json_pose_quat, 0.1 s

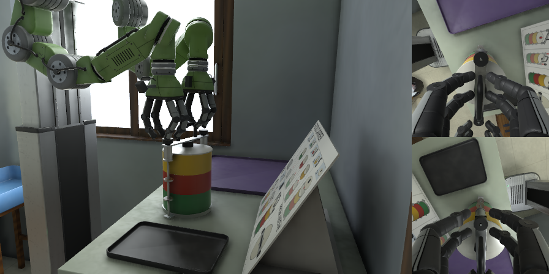R 458 -179 238, 0 2 -100, -99 16 0, 28, tips 19 -22 146, 18 22 146, -18 23 146, -18 -23 146. L 481 -46 248, -1 -5 -100, 99 -17 0, 17, tips 18 17 146, 18 -16 146, -18 -17 145, -18 17 145. Base. Camera 878 -874 384, -40 90 -19, 91 40 1
{"right": {"position": [0.458, -0.179, 0.238], "rotation": [0.005, -0.649, 0.761, 0.006], "gripper": 0.028, "thumb": [0.019, -0.022, 0.146], "index": [0.018, 0.022, 0.146], "middle": [-0.018, 0.023, 0.146], "ring": [-0.018, -0.023, 0.146]}, "left": {"position": [0.481, -0.046, 0.248], "rotation": [0.017, 0.764, 0.645, -0.021], "gripper": 0.017, "thumb": [0.018, 0.017, 0.146], "index": [0.018, -0.016, 0.146], "middle": [-0.018, -0.017, 0.145], "ring": [-0.018, 0.017, 0.145]}, "base": [0.000, 0.000, 0.000]}

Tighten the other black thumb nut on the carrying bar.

{"right": {"position": [0.462, -0.187, 0.230], "rotation": [0.003, -0.746, 0.666, 0.001], "gripper": 0.030, "thumb": [0.019, -0.023, 0.146], "index": [0.018, 0.023, 0.146], "middle": [-0.018, 0.024, 0.147], "ring": [-0.018, -0.024, 0.146]}, "left": {"position": [0.477, -0.074, 0.253], "rotation": [0.027, 0.764, 0.644, -0.030], "gripper": 0.018, "thumb": [0.018, 0.017, 0.147], "index": [0.018, -0.016, 0.147], "middle": [-0.018, -0.019, 0.146], "ring": [-0.018, 0.018, 0.146]}}
